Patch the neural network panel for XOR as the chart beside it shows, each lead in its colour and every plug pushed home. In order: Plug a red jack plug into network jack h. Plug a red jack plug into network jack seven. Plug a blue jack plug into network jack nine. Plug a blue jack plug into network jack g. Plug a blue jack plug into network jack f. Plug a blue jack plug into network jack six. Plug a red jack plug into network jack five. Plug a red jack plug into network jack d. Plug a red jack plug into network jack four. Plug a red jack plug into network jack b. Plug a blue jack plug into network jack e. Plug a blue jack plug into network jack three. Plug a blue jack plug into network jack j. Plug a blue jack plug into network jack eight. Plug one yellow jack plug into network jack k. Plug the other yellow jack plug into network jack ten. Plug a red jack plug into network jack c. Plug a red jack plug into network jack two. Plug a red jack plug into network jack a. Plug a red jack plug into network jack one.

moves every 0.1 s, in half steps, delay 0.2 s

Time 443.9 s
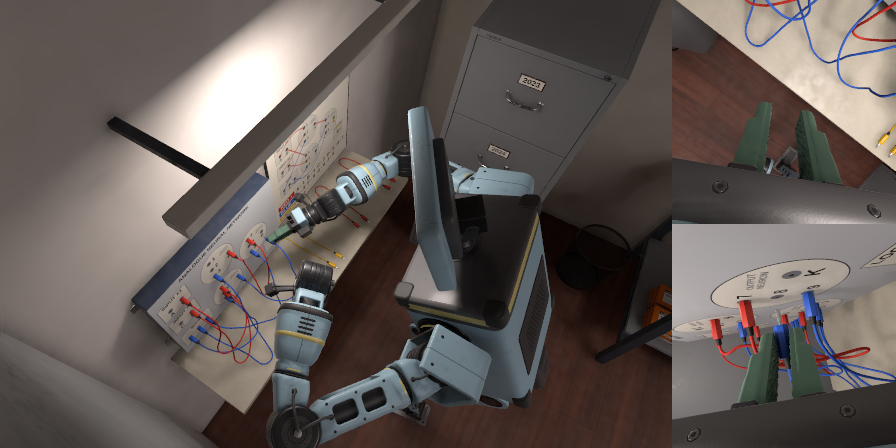C557 R449786416416530455518594528011e557769488 L472773357474596503513500599022e478733280

R466506472e467494474
R463508467499498498500e464492469 Le503494498
R467510474e471498472
R478512489e484502480
R483512500e493500490
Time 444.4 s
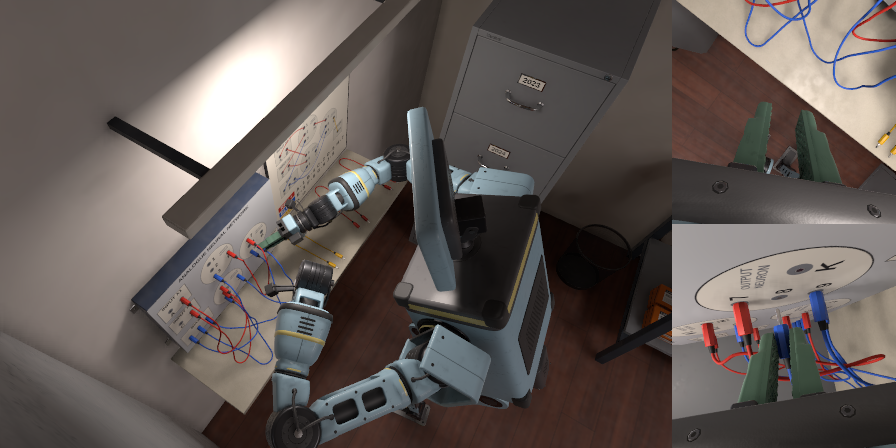C557 R442787409416530454519594528011e550769482 L472773357473596503513500599022e478732280

R487504506e494494495
R488500508e497492499
R490498507e496492498
Re496496498
hold
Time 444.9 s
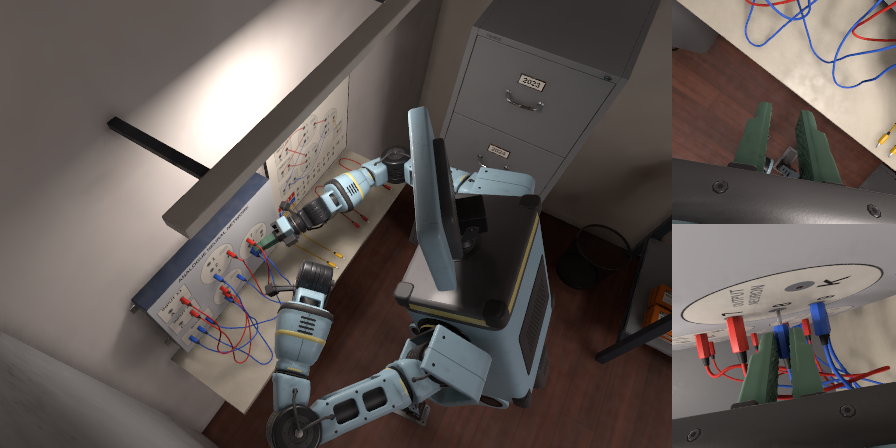C557 R439789410416530454519594527011e548768479 L472773357474596503513500599022e478732280

hold
hold
hold
R489500505
R484500509
R478502510
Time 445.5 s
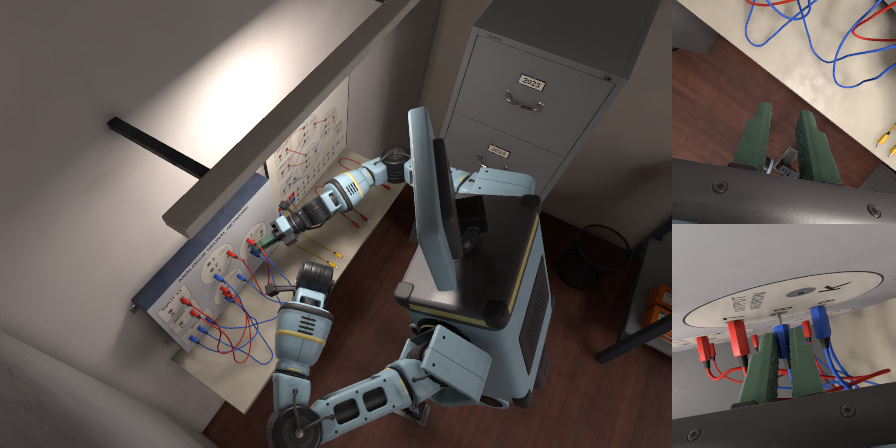C557 R438789410416530454519594527011e547767479 L472773357474596503513500599022e478732280

R475502513
hold
hold
R491502504
R497500499
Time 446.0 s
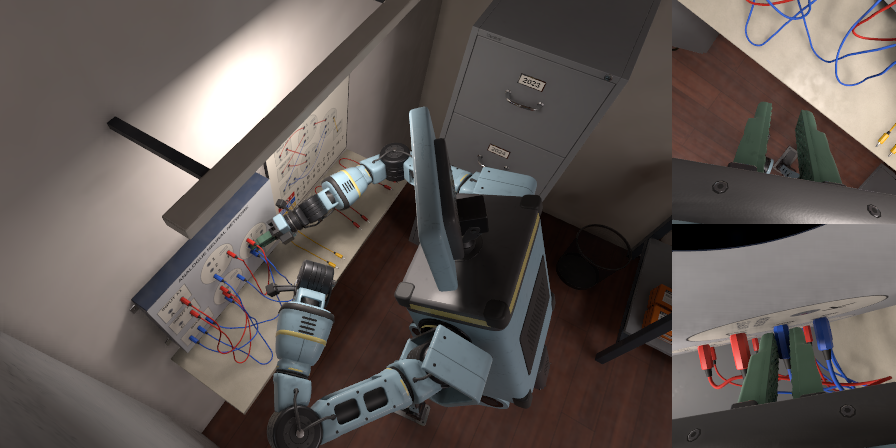C557 R436789411417530453519594528011e546764479 L473773357473596503513500599022e478732280

R499500498
hold
hold
R499500498498500501511
hold
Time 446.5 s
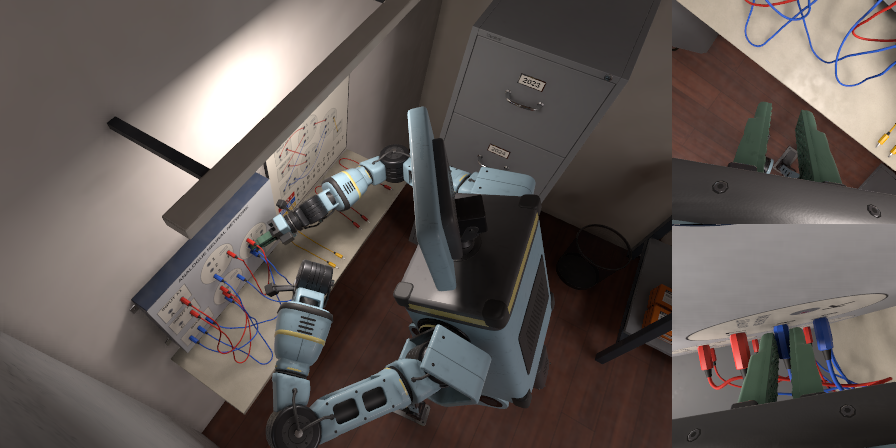C557 R436789411416530454519594528011e546766479 L472773357474596503513500599022e478732280

hold
hold
R501500502
R505498504
R515496507
R530492508503502498500
